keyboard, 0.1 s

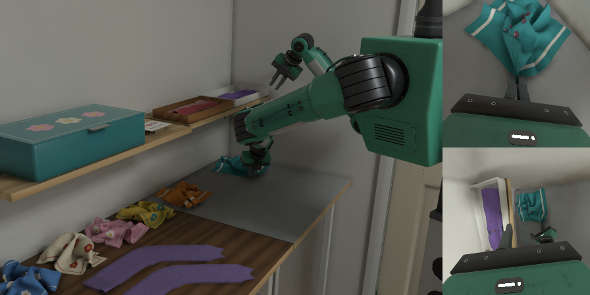R 224 309 1866, -40 82 42, 78 54 -32, 17. L 140 661 1799, -12 83 54, 98 0 22, 5. Base. Camera 689, 1 30 96, 100 -3 0

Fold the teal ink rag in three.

R> d2 f11 s3 k1 L> r1 s10 k1
